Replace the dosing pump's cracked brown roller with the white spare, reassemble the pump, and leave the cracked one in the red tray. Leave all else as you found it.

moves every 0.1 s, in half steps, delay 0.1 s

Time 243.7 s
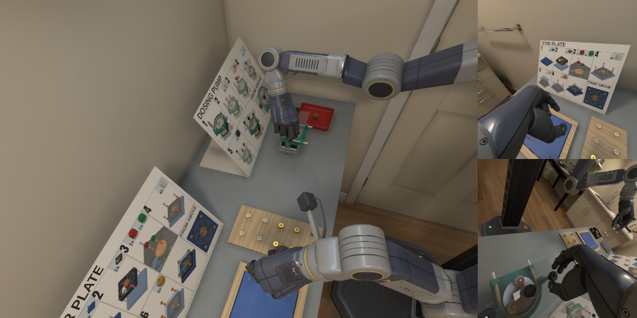C553 R523673401500600500529500404022t515528624i524566625m506565625r490540566l479539559e582622399 L498652295478588542589500546015t515474624i515432625m506457574r490460566l479461559e589662277

R502498499500506500500t500504500m500495500
R504498499500510500500t500499500i500496500m500495500
R504498499500518500500i500501500m500495500
R504498499500526500500t500498500m500495500
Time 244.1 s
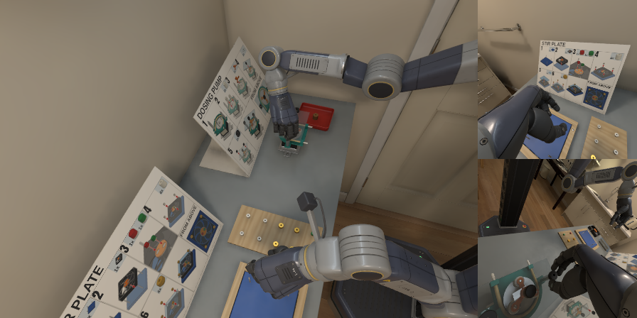C553 R523673401500600500525500403015t515531624i524562625m506559625r490540566l479539559e582623400 L498652295478588542589500546015t515474624i515432625m506457574r490460566l479461559e589662277

R504498499500542500500t500505499i499499500m500499499
R504500501500560500500t501508498i499496499m500498498r500500498l500501498
R504500501501582502500m500499498r500500497l501500497e552574470
R504500499501600502500m500497498l501500497
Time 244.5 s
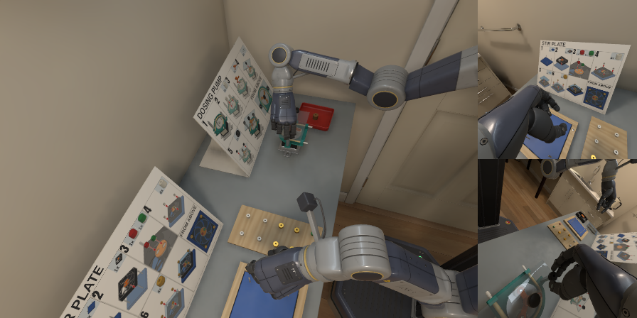C553 R523673401500600500493500400014t514531624i523561625m506558625r490540565l479539559e589633398 L498652295478588542589500546015t515474624i515432625m506457574r490460566l479461559e589662277

R506500498500610500500t502508498i500497499m499496498r500500497l501501498
R505498497500612500500t502509498r500500497l500500498
R505500497500612500500t503510498i499496499m500495498l500500498
R505500495500610500500t504510498m500494498r500500497l500500498
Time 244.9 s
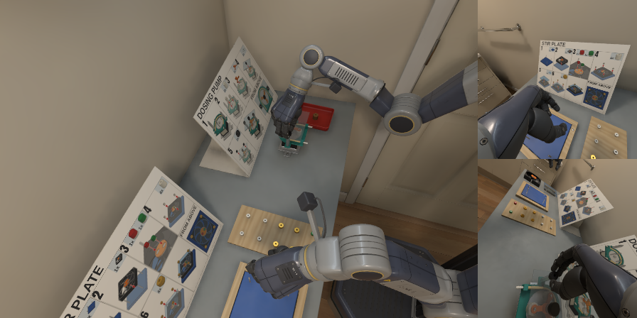C553 R523673402500600500418500443012t513532624i524561625m506558625r490540561l479539555e606652385 L498652295478588542589500546015t515474624i515432625m506457574r490460566l479461559e590662277

R503500495500610500500i499495499l500501498
R502500493500610500500r500501497l500501498
R502500493500610500500m500493497l500501498
R502500493502610499500
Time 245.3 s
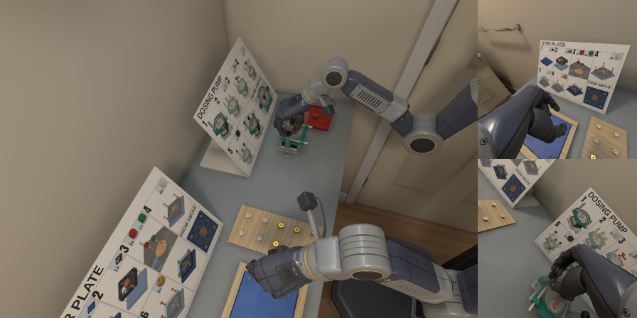C553 R524673402500600499402500522012t514533624i524561625m506558625r491541558l479540553e614658375 L498652295478588542589500546015t515474624i515432625m506457574r490460566l479461559e590662277

R500500492502610499500r499501499l500501499
R498500492502610499500
R498500492502612499500
R498500494501612498500r500501499
